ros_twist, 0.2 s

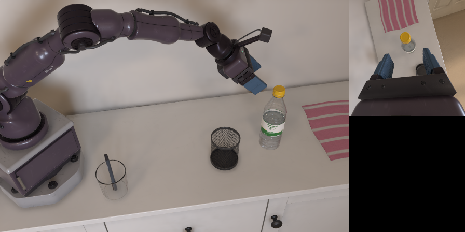R 427 437 1059, 54 43 -73, 62 -78 0, 70. Camera 740 -250 1646, -47 54 -70, 79 61 -5

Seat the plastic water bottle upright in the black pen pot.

twist: {linear: {x: 0.088, y: 0.095, z: 0.014}, angular: {x: 0.03, y: -0.01, z: -0.30}}
gripper: {position: 0.070}
